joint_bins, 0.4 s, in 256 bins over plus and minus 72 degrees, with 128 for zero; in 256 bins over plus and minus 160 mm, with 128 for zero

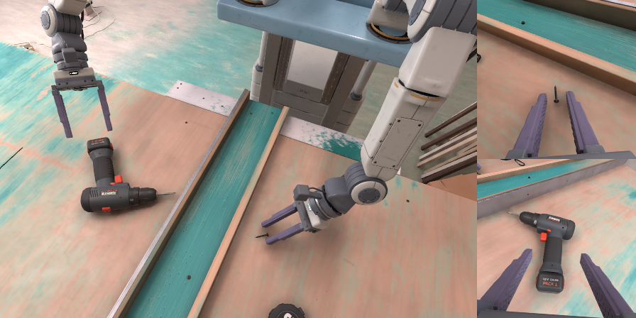R joints 43 59 86 69 52 36, 785 -407 126, 58 46 -67, 70 -70 12, 76. L joints 3 67 95 100 36 27, 809 71 20, 37 -56 -74, -83 -55 0, 30. Torso joints 770. Camera 1069 71 659, -54 -19 -82, -38 92 4

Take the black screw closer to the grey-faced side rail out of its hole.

128 128 128 128 128 128 243 133 109 142 116 129 137 96 128
